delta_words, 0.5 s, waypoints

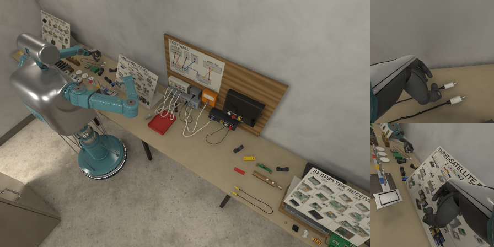R -440 1236 1117, -26 97 0, 2 0 100, 11, tips 18 29 106, 18 65 107, 6 44 74. L -805 1379 1607, 45 89 -8, -17 -1 -99, 10, tips 17 -29 106, 18 -65 108, 6 -43 74. Base. Camera 1418, 0 84 54, 100 -1 0

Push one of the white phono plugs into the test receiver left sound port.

R right 0 open 1t500499500i500500500m500500500 L right 33 down 36 near 9 cw 7 open 1t500500500i500500500m500500500 B500500500
